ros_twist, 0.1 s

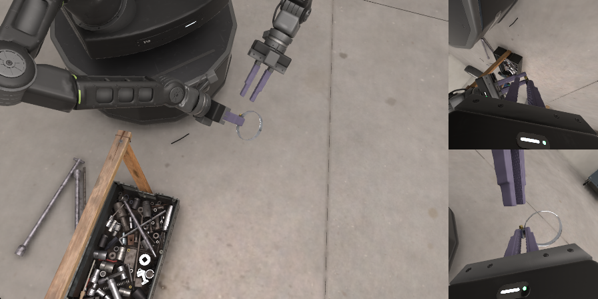R 457 54 245, 32 67 -67, 83 15 54, 13. L 420 110 288, 35 -71 -61, 75 60 -27, 21. Camera 794 -324 1178, -27 29 -92, 54 84 11

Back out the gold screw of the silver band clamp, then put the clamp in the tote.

right_twist: {linear: {x: -0.030, y: 0.008, z: 0.049}, angular: {x: 0.29, y: 0.23, z: -0.28}}
right_gripper: {position: 0.000}
left_twist: {linear: {x: 0.011, y: -0.020, z: -0.023}, angular: {x: 0.00, y: 0.00, z: 0.00}}
left_gripper: {position: 0.021}
